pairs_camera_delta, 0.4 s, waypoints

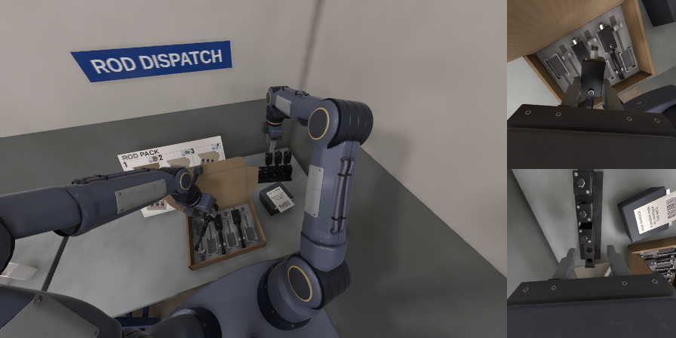R 76 -107 758, -5 64 77, 16 76 -63, 50. L -162 157 607, 19 57 80, 95 9 -29, 33. Base. Head -23 48. Camera 1588, 0 -67 -75

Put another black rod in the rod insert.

R: position x=+0 y=+9 z=+35 rotation rx=-1.8 ry=+4.6 rz=+0.8 | L: position x=-38 y=+23 z=+26 rotation rx=-4.7 ry=-14.8 rz=-9.9 grip=-33 | base forward=+0 left=+0 turn_left=+0.0
